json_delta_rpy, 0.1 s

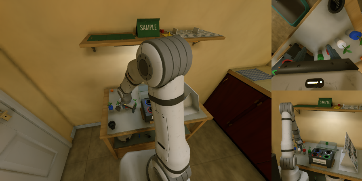R 444 154 153, 10 -6 -99, 54 84 1, 74. Base. Camera 7 142 750, 73 -7 -68, -10 -100 0

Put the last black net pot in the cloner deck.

{"arm": {"position": {"x": -9.1, "y": 19.8, "z": -6.1}, "rotation": {"roll": 0.7, "pitch": 0.7, "yaw": 0.1}}}
